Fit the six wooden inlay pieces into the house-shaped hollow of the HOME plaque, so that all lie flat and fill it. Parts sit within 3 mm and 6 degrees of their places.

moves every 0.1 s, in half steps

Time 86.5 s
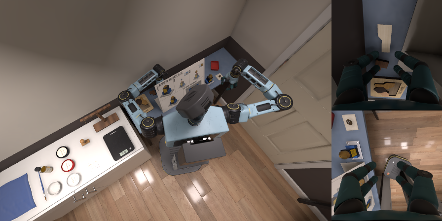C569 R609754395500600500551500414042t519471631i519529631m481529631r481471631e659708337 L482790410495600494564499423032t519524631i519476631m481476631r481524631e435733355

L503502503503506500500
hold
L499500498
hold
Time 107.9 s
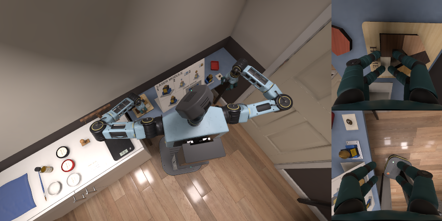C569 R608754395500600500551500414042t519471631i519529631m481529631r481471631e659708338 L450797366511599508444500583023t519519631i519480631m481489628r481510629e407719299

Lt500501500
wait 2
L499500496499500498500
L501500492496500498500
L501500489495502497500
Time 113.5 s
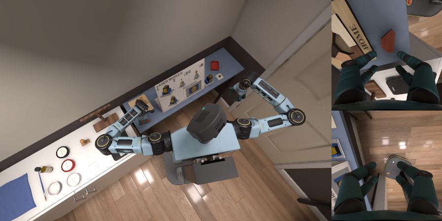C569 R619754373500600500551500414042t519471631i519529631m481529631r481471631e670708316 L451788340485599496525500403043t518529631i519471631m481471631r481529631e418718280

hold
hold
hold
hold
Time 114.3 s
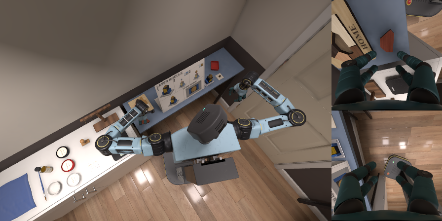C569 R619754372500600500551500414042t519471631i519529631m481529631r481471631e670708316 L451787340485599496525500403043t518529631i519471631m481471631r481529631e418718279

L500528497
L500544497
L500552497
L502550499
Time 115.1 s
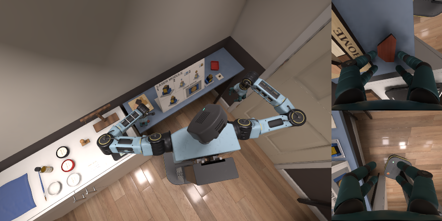C569 R619754373500600500551500414042t519471631i519529631m481529631r481471631e670708316 L451799339485599496525500403043t518529631i519471631m481471631r481529631e418722282

hold
hold
L500500500t500489500i500511500m500510500r500495500
hold
Lt500495500i500506500m500505500r500495500
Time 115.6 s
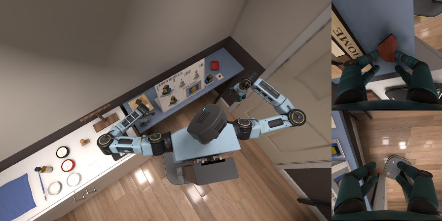C569 R619754373500600500551500414042t519471631i519529631m481529631r481471631e670708316 L451799339485599496525500403033t518524631i519475632m481475631r481527631e418722282

Lt500502500i500500499m500504500r500495500
Lr500495500
Lt500497499i500506498m500502499r500498499
Lt500492498i500511498m500506498r500494498
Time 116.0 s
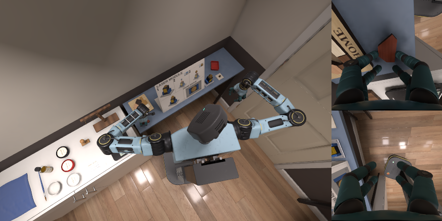C569 R619754373500600500551500414042t519471631i519529631m481529631r481471631e670708316 L451799340485599496525500403033t518525631i519476631m481481631r481521631e418722282

Lt500491498i500511498m500507498r500494498
hold
Lt500494499
Lt500496499i500509497m500503499r500497499
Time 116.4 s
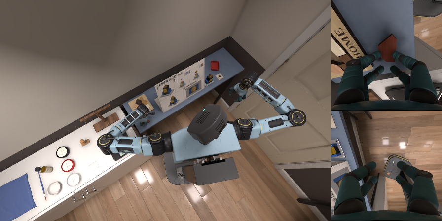C569 R619754372500600500551500414042t519471631i519529631m481529631r481471631e670708316 L451798340485599496525500403019t518518630i519483630m481487629r481516629e418722281

Lt500497500i500506499
hold
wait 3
L500486497
L498466501
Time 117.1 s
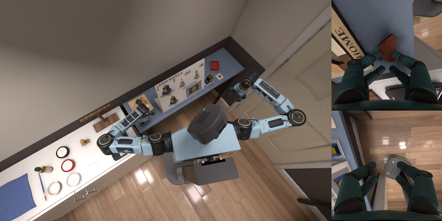C569 R619754373500600500551500414042t519471631i519529631m481529631r481471631e670708316 L451798340485599496525500403019t518518630i519483630m481489628r481514629e418722281

L492444525501492502500r500501500
L482436554501482502500t500498499i500504499m500498501r500502501
L470444592501468502500t500499499i500503499m500497501r500503501
L461460620500460503500i500502499r500503501
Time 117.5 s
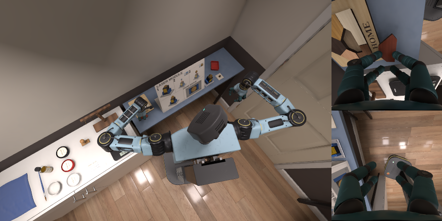C569 R619754372500600500551500414042t519471631i519529631m481529631r481471631e670708316 L448788349485599495536501407019t518519630i519483630m481487629r481515629e418722285

L459484627500458503500t500499500
L465506614501462502500t500497500i500505499m500502500r500498500
L475528577503474503500t500496499i500506498m500503499r500497499
L487538541
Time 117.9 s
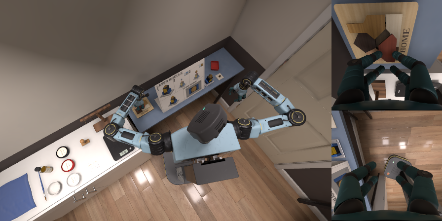C569 R619754373500600500551500414042t519471631i519529631m481529631r481471631e670708316 L443789367486599491554500416019t518518631i519483630m481488629r481515629e422729300

L496532514t500497499i500504499m500501500r500499500
L498520501t500498500i500503499m500498501r500502501
Lt500499500
Li500502499m500497501r500503501
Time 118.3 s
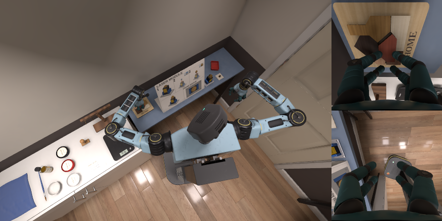C569 R619754373500600500551500414042t519471631i519529631m481529631r481471631e670708316 L442793368485599492555502416019t518519631i519483630m481487629r481516630e423731301

L500500497t501500500i500501500m500497501r500503501
Li500499500m500497501r500503501
Lt500501500m500497501
L500500497500500497500t500499500r500501500
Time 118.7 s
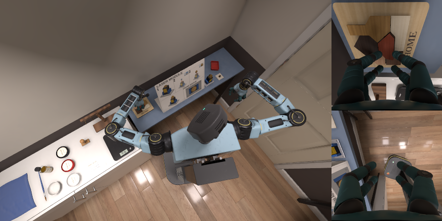C569 R619754373500600500551500414042t519471631i519529631m481529631r481471631e670708316 L442793368485599492555502416020t519519631i519483630m481484631r481518631e423731301

L497506500498500491500t500500501i500499501m500497501r500501501
L496512501496500485500
L496514501496500485500
hold
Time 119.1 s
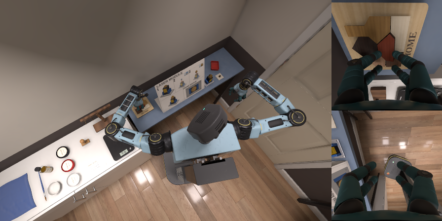C569 R619754373500600500551500414042t519471631i519529631m481529631r481471631e670708316 L442794368492599490555496416021t519519632i519482631m481482631r481519631e423731301

Lt500500499m500499500
hold
L499500498t500502500i500498500m500498500r500501500
L499496496504500505500t499504500i500497500m500497500r500502500
L500494490508498509500
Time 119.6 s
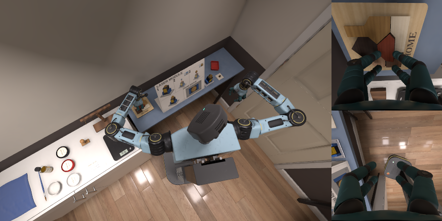C569 R619754373500600500551500414042t519471631i519529631m481529631r481471631e670708316 L442795368492599490554496416024t519520631i519480631m481480631r481520631e423731301

L500496484510498515500t500503500
L499502483511498517500t500501500
L497504487509498514500t500499501
L498506494t500499500
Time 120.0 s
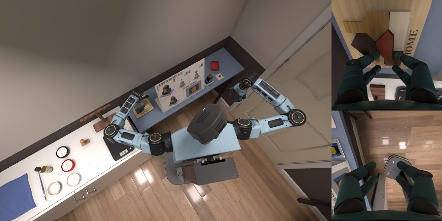C569 R619754372500600500551500414042t519471631i519529631m481529631r481471631e670708316 L442795366484599496555506417028t518523631i519479631m481479631r481521632e422730298

L496504501
L497502505
L495500507
L494500505
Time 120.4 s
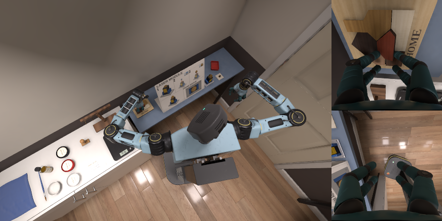C569 R619754373500600500551500414042t519471631i519529631m481529631r481471631e670708316 L441795367483598497556507417027t518522631i519479631m481479631r481521632e422730298

hold
hold
L500498497t500498500
L504498492
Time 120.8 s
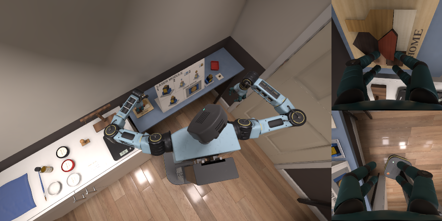C569 R619754373500600500551500414042t519471631i519529631m481529631r481471631e670708316 L440795367483598497555507417028t518523631i519479631m481479631r481521632e422730299

L506492492
L506482495t501498500
L504480499t500499500
hold
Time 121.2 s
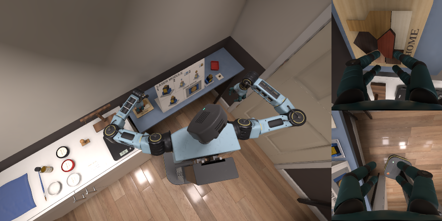C569 R619754373500600500551500414042t519471631i519529631m481529631r481471631e670708316 L441793367483598497556507417026t519521631i519479631m481479631r481521632e422730298

Lt500501500
hold
hold
L507498502499488498500t500507500i500492500m500492500r500508500
L512496505496474495500t500512500i500488500m500488500r500512500
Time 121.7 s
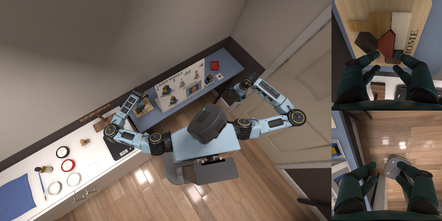C569 R619754373500600500551500414042t519471631i519529631m481529631r481471631e670708316 L442792367483598496558506419034t519525631i519475632m481475631r481525632e422730298

L516496510495464494500
L517496512495460494500
L517498512495458494500
L516500510496460495500
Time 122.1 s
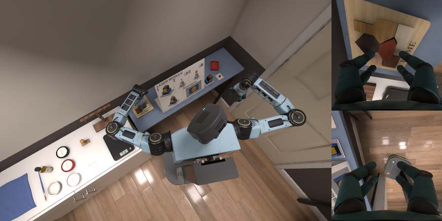C569 R619754373500600500551500414042t519471631i519529631m481529631r481471631e670708316 L445792369489599489575502434050t519533631i519467631m481467631r481533631e424732303

L512506505497472497500
L507514502
L502518499
L500518497
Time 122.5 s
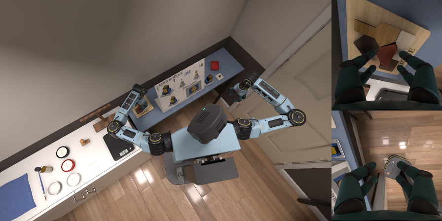C569 R619754373500600500551500414042t519471631i519529631m481529631r481471631e670708316 L446794370491599487581500441050t519533631i519467631m481467631r481533631e425733305

L500514497
L500512497
hold
hold
hold
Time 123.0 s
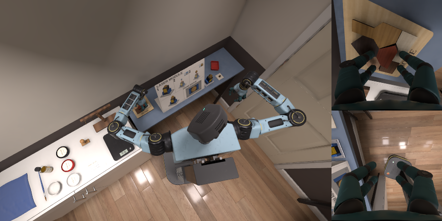C569 R619754372500600500551500414042t519471631i519529631m481529631r481471631e670708316 L446796370491599488581500441050t519533631i519467631m481467631r481533631e425734305

L500502500t500505500i500495500m500495500r500505500
Lt500506500i500494500
L500504500t500506500i500493500
Li500494500
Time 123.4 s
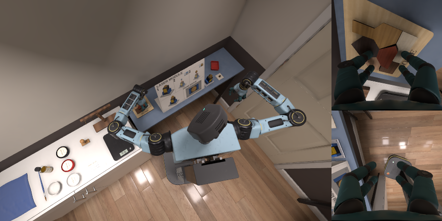C569 R619754373500600500551500414042t519471631i519529631m481529631r481471631e670708316 L446796370491599488581500441059t519538631i519463631m481463631r481537631e425734305

hold
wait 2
L497498497499498498500
L496492498497498500500i500498500
L487484497
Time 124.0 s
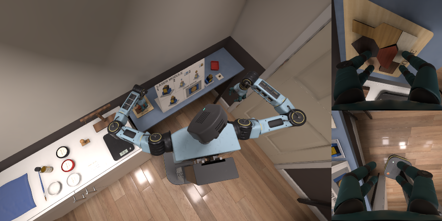C569 R619754373500600500551500414042t519471631i519529631m481529631r481471631e670708316 L446796370491599487581500442063t519540631i519460631m481462631r481537631e425734305

L477478498t500499500i500501500
L467482498t500498500i500502500
L466490499
L474500500i500502500
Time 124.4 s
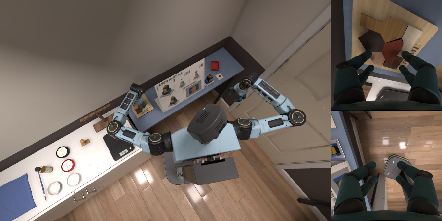C569 R619754373500600500551500414042t519471631i519529631m481529631r481471631e670708316 L441793370491599486581499442061t519538631i519461631m481462631r481537631e425732304

L486504499
hold
L499502498
hold
hold
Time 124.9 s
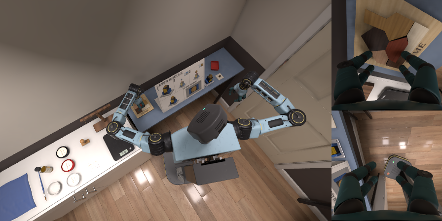C569 R619754373500600500551500414042t519471631i519529631m481529631r481471631e670708316 L440794370491599486581499442060t519538631i519462631m481462631r481537631e425732304

hold
L499504498
L499506498
L499508498
L499508498
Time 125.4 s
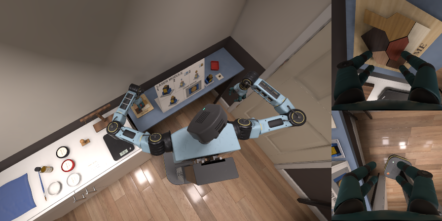C569 R619754373500600500551500414042t519471631i519529631m481529631r481471631e670708316 L439795370491599486581499442060t519538631i519462631m481462631r481537631e425733304

L499508498
L499510498
L499510498
L497510497
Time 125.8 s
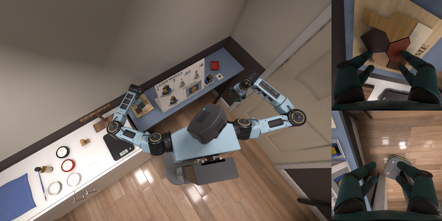C569 R619754373500600500551500414042t519471631i519529631m481529631r481471631e670708316 L439796370491599486581499442060t519538631i519462631m481462631r481537631e425733304

L497510497
hold
hold
L497488497t500503501i500497500m500496500r500504500
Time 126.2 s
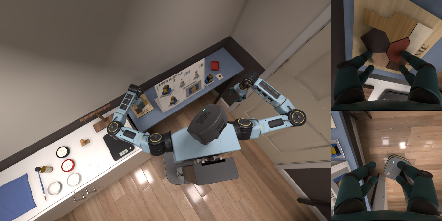C569 R620754372500600500551500414042t519471631i519529631m481529631r481471631e670708316 L439796370492599487581499442060t519538631i519462631m481462631r481537631e425733304

L499462493t500504501i500496500
L513430471i500496500m500497500
L530406445t500501500i500498500
L544398415
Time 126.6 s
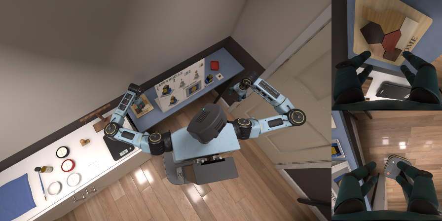C569 R619754373500600500551500414042t519471631i519529631m481529631r481471631e670708316 L441788367491599487581500442067t519541632i519459631m481459631r481541631e423730301

L548402401
L544422409
L534444428
L523468455
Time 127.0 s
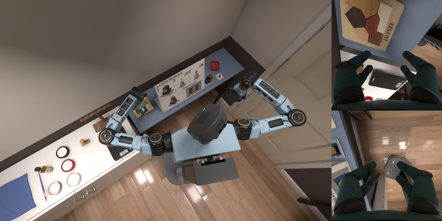C569 R619754372500600500551500414042t519471631i519529631m481529631r481471631e670708316 L448773352490599488581501442066t519541632i519459631m481459631r481541631e419723291

hold
hold
hold
L500498497
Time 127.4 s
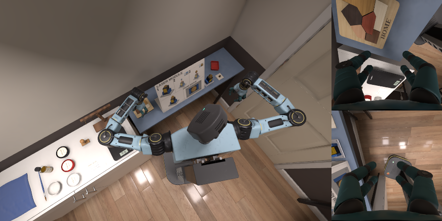C569 R619754373500600500551500414042t519471631i519529631m481529631r481471631e670708316 L449772350491599487581500442066t519541632i519459631m481459631r481541631e419722290

hold
hold
hold
hold
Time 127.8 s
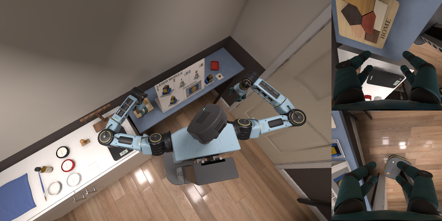C569 R619754373500600500551500414042t519471631i519529631m481529631r481471631e670708316 L449772350491599486581499442066t519541632i519459631m481459631r481541631e419722290

hold
hold
